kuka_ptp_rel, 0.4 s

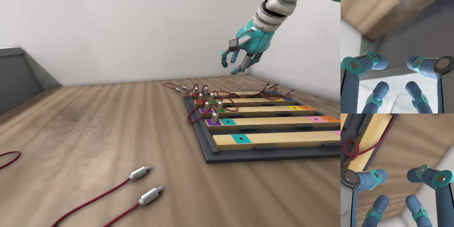R joints 61 54 -48 109 49 -82 72, 572 -232 126, 59 3 -81, 79 -21 57, 34, tips 0 -24 123, 24 0 123, 0 24 123, -23 0 123. L joints 124 102 -120 124 -107 65 -117, 464 459 212, 52 23 -82, -81 -16 -56, 34, tips 0 24 123, 24 0 123, 0 -24 123, -24 0 123. Torso joints 366. Base. Head -3 32. Camera 167 -5 199, 85 -4 -52, -5 -100 0

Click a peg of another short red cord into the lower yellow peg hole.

R: PTP_REL {A1 12.97, A2 -10.83, A3 -10.98, A4 -15.60, A5 3.67, A6 3.71, A7 -38.61}
R: GRIP(34.2)
L: PTP_REL {A1 0.00, A2 -0.03, A3 0.01, A4 0.03, A5 -0.02, A6 0.02, A7 0.06}
L: GRIP(34.7)
